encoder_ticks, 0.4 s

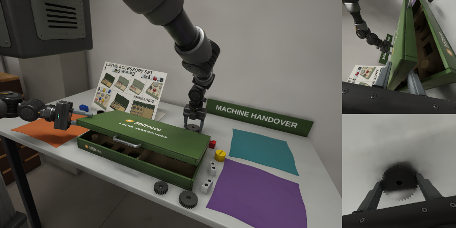R joints 54 28 -73 32 -52 -16 93, 615 -413 22, 17 -3 -98, -17 -99 0, 74. L joints -11 15 -21 94 -47 5 -79, 336 13 110, 35 -92 -17, -25 9 -96, 33. Torso joints 945. Base. Camera -266 -445 491, 89 16 -42, 22 -97 10
2665,2362,1217,2415,1459,1869,3105,74,1925,2224,1812,3119,1515,2109,1145,33,945,0,0,2048

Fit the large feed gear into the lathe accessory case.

2673,2492,1230,2623,1388,1834,3189,64,1926,2224,1812,3117,1516,2110,1144,33,946,0,0,2048
